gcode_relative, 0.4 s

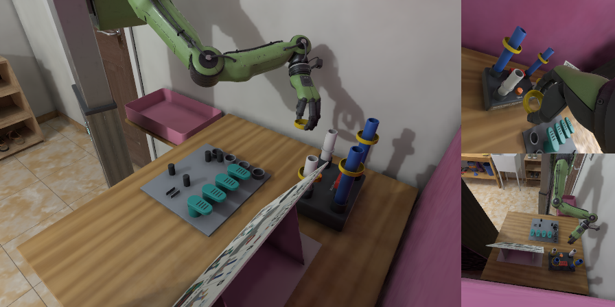R 379 -625 201, -17 -13 -98, -33 -93 18, 52, tips 15 9 124, 23 76 125, 7 77 125, -10 43 56. Base. Camera -214 -1139 662, 42 67 -61, 84 -53 0

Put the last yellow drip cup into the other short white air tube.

G91 G1 X21.6 Y-31.6 Z26.5 A2.7 B-2.6 C-2.6 S37.3
